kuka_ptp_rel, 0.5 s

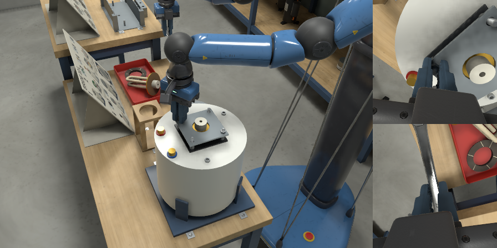R joints 63 25 66 0 -91 -136, 309 -663 929, -1 0 -100, 95 -30 -1, 13. L joints -34 44 47 0 -90 -121, 575 -117 1004, 0 -1 -100, -43 90 -1, 12. Torso joints 836. Base. Camera 955 526 1691, -38 -61 -69, -85 52 1

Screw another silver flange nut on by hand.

R: PTP_REL {A1 0.03, A2 0.13, A3 -0.29, A4 0.02, A5 0.12, A6 -0.03}
R: GRIP(0.1)
L: PTP_REL {A1 -0.06, A2 0.06, A3 0.38, A4 0.01, A5 -0.40, A6 0.26}
L: GRIP(26.8)
